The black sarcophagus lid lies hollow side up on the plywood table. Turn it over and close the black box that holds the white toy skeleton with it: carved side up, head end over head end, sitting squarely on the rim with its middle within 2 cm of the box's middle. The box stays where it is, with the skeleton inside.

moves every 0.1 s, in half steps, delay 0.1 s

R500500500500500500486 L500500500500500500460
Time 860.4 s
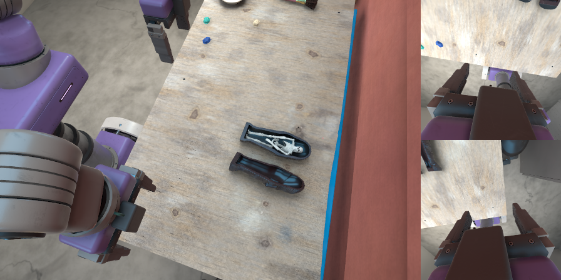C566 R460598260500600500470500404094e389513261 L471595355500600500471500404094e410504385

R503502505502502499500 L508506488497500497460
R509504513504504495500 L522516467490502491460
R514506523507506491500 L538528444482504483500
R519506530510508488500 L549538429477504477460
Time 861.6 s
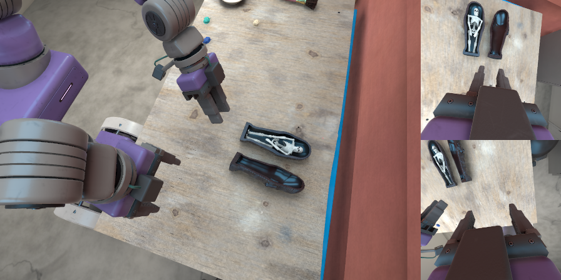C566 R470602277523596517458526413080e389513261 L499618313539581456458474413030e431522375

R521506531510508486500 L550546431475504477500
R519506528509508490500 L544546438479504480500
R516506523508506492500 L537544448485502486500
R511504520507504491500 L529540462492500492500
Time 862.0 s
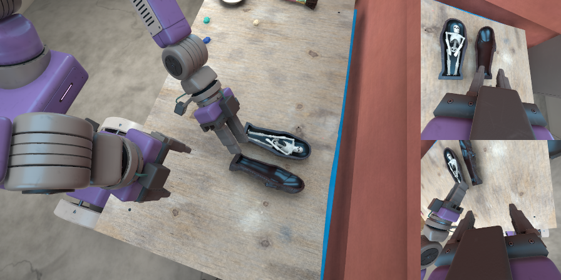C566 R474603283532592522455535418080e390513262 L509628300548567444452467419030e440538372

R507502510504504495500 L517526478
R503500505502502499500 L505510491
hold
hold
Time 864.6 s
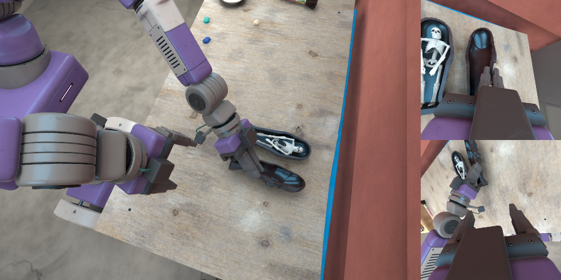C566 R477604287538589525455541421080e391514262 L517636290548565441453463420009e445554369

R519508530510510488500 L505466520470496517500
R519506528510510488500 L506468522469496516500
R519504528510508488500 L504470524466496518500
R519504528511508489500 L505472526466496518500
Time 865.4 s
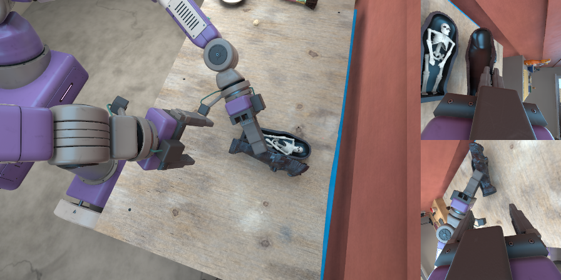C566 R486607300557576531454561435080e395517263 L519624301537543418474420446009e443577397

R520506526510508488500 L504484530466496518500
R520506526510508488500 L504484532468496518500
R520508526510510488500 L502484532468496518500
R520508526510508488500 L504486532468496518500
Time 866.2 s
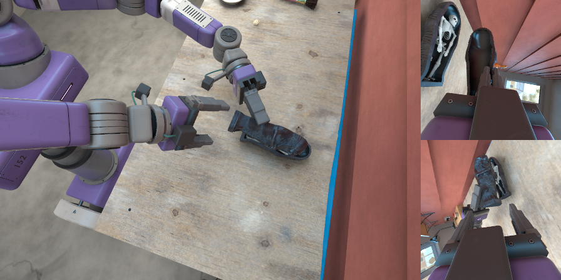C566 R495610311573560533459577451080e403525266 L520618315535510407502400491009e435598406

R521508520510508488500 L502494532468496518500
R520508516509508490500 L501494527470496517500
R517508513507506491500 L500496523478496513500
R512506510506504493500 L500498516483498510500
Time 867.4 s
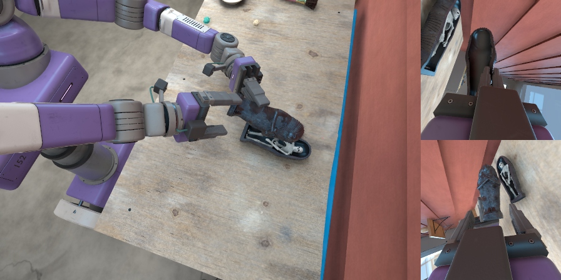C566 R502614317581549531464585461080e410534269 L521617323539489409518404519009e430608405

R532520519499498502500
R530520519
R525516515499500502487
R518510511
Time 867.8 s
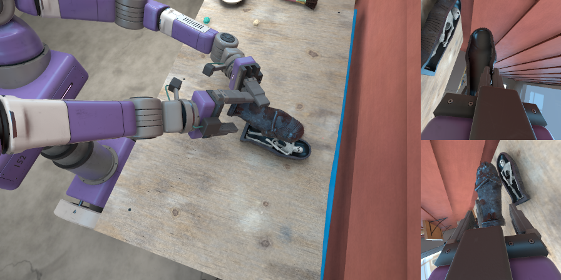C566 R509618321580550532463584461080e413539273 L521617323539489409518404519009e430608405

R510506507
hold
R502502501
R500500500500500500460
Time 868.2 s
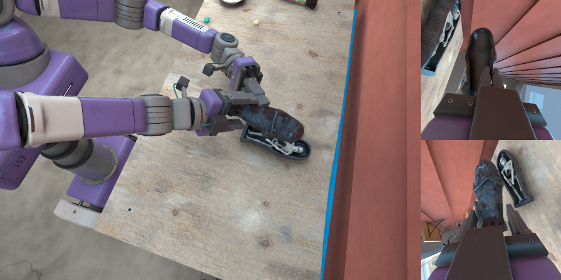C566 R511619323580551531462584461067e415541275 L521617323539489409518404519009e430608405

R500500500500500500460
R500500500500500500460
R500498500500500500490
R500498500500500500490
R500498500500500500490
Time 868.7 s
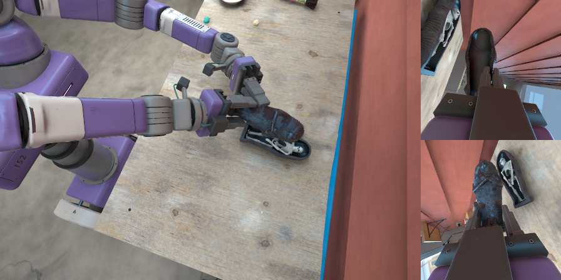C566 R512620323580551531462584460050e415542275 L521617323539489409519404519009e430608405

hold
hold
hold
hold
L498500499500500500522
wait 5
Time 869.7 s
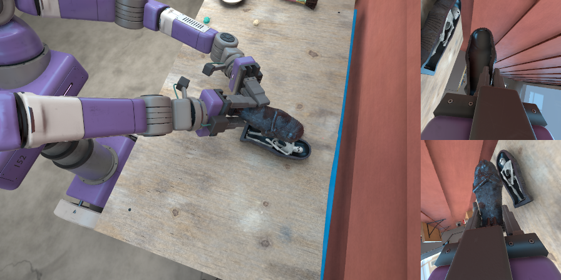C566 R512620323580551531462584461050e415542275 L520617323539489408519404519027e430608406

hold
hold
L499502510
L496504528
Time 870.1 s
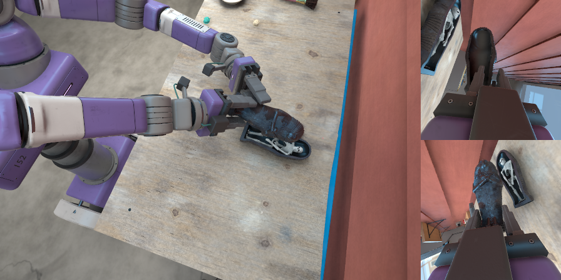C566 R512620323580551531462584461050e415542275 L520617324539489409519404519031e430608406

R502500501494500498500 L496504551
R506502500487498501500 L499504570
R510506501478496504500 L507504585
R515510498469496506500 L517502594
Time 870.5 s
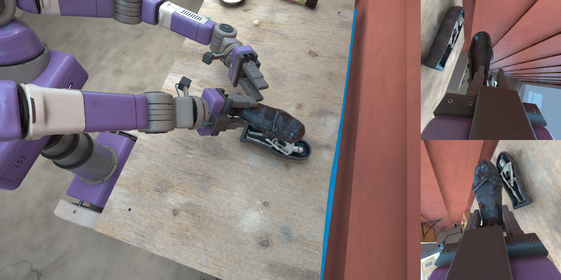C566 R513621322578556528461579452049e415540281 L521618339539489409519404519031e428606412

R517510499465496505500 L522500593
R516510496465496505500 L526498586
R514512496465496505500 L526498572
R514514496465494505500 L524498556
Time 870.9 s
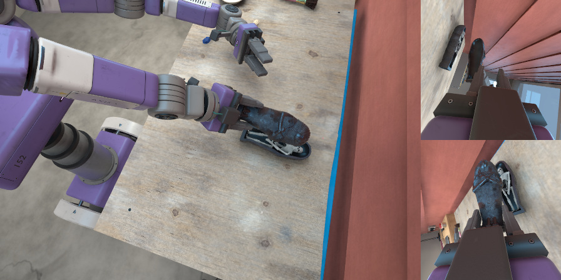C566 R516624322574565515459562433049e415540301 L526618358539489409518404519031e432602409

R514516496465494505500 L515498537500500500540
R512518495465496505500 L506498514500498500540
R507518496465496505500 L501500502500498500540
R507518496465496505500 L499502502500500500540
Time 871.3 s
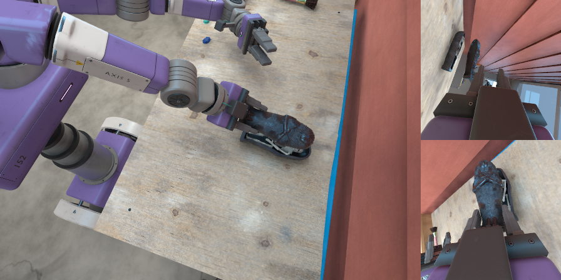C566 R519628321571571500460540417049e413547317 L528617363540489409518404520031e435600404

R508520494465496505500 L500502500500500500540
R505520495465496507500 L501500498500500500539
R503518497467494505500 L500500500
R501518496470494504500
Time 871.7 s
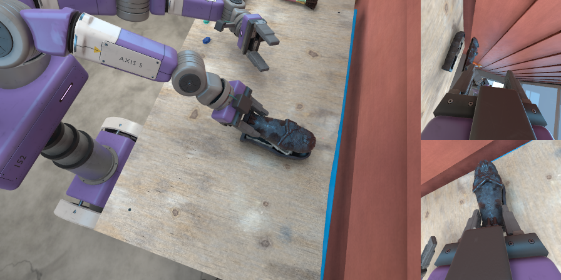C566 R520632320567572485461518410049e412557325 L528618363539489409518404520071e435600404

R501520496476496504500
R501520498482498503500
R501516498489500501500
R501508498
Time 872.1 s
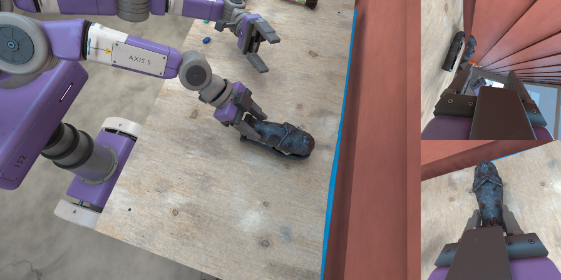C566 R520637319565571475463501407049e412568327 L528618363539489409518404520081e435600404

hold
hold
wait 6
R500496500
hold
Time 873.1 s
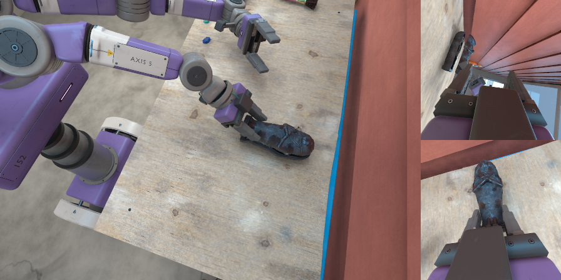C566 R520637319566571475463501407049e412568327 L528618363539489409518404520081e435600404

hold
hold
R500508500498500499500
R499516498496500499500
R499518496
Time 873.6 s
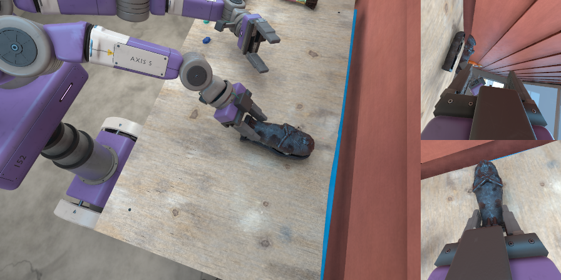C566 R520638319565571474463500407049e412570327 L528618363539489409518404520081e435600404

R500514500
R500510500
R500508500
R500508500
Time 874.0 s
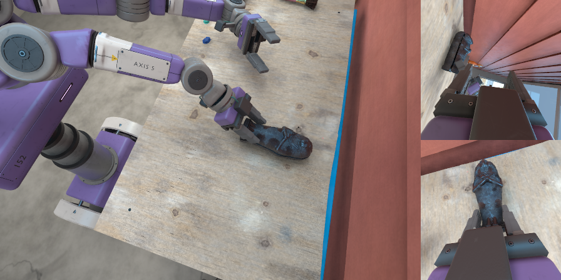C566 R520641319566571474463499407049e412572327 L528618363539489409518404520081e435600404

R500506500
hold
hold
hold
R500502500499500498531
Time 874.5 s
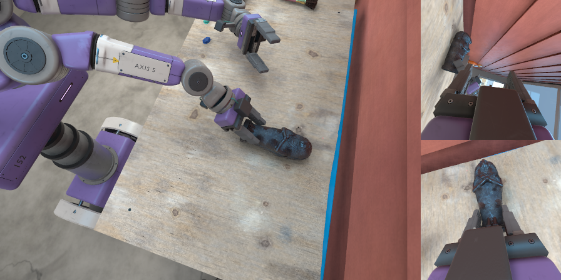C566 R520642319566571474463499407049e413573327 L528618363539489409518404520081e435600404

hold
hold
R501502498500500500500
R500500500
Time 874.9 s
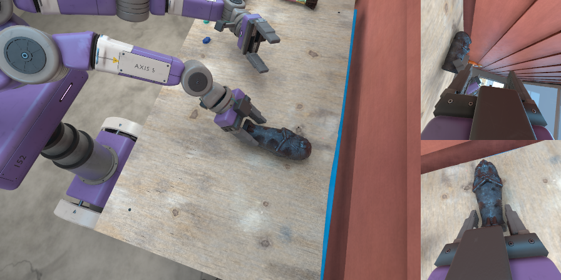C566 R520642319566570473463499407076e412573327 L528618363539489409518404520081e435600404

hold
R498496501
R493484502
R483468508
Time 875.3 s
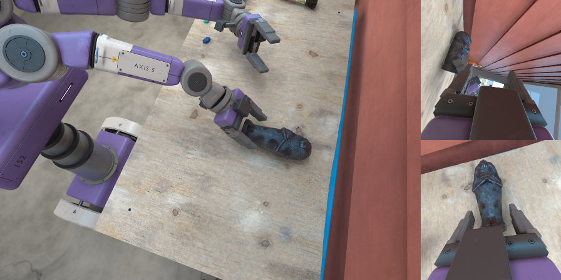C566 R520641319566570474463499407080e412571328 L528618363539489409518404520081e435600404

R469454514
R458444517
R449440519
R447442520
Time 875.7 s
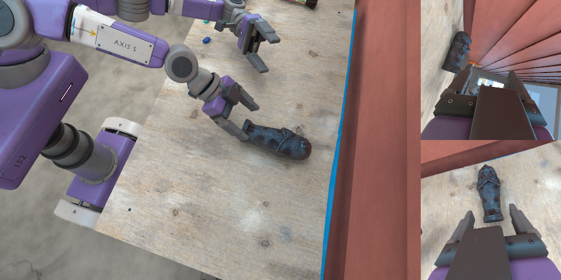C566 R511629322566570474464500407080e404555337 L528618363539489409518404520081e435600403

R453452518
R463464515
R479480507
hold
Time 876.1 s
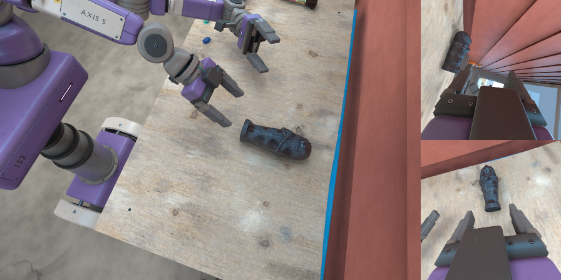C566 R503621326566570474464500407080e397545342 L528618363539489409518404520081e435600404

hold
hold
hold
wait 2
R502502501
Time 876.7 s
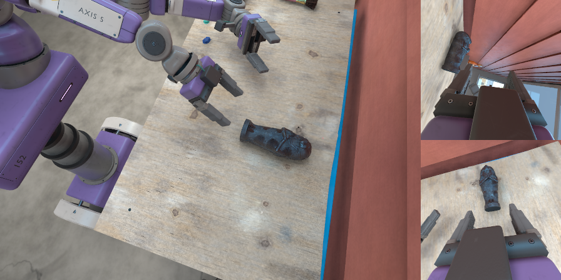C566 R503621325566570474463499407080e397545342 L528618363539489409518404520081e435600404

hold
hold
hold
hold
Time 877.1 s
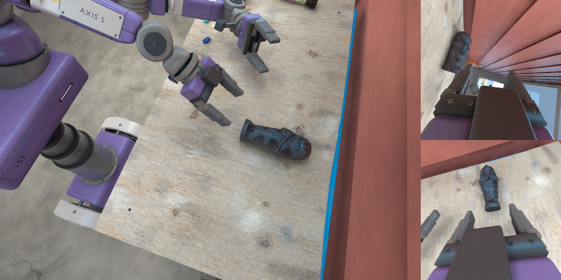C566 R503621326566570473463499407080e397546342 L528618363539489409518404520081e435600404

hold
hold
hold
hold
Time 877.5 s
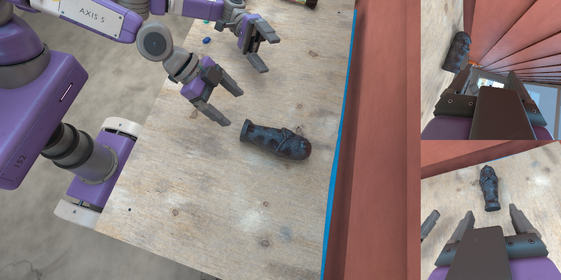C566 R503621326566570473463499407080e397546342 L528618363539489409518404520081e435600404

hold
hold
hold
hold
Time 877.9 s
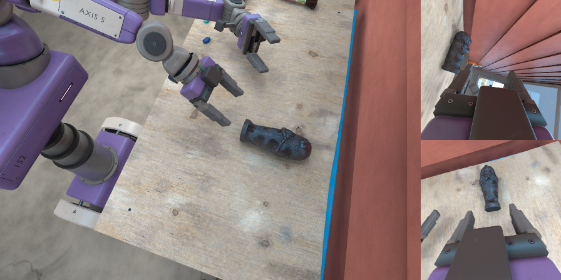C566 R503621326566570473463499407080e397546342 L528618363539489409518404520081e435600404

done
